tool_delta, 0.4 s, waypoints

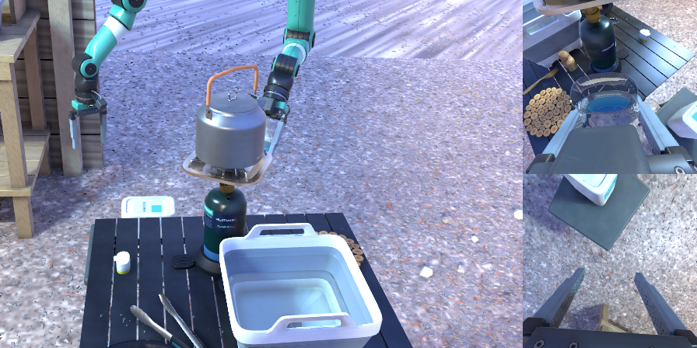R -461 849 1655, 0 100 -3, -78 -2 -63, 80. L 45 698 1385, -26 73 -64, -91 4 41, 68. Base. Camera 902, 4 48 87, 100 -8 0

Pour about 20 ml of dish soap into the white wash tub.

L500500500500499500490 B501508500
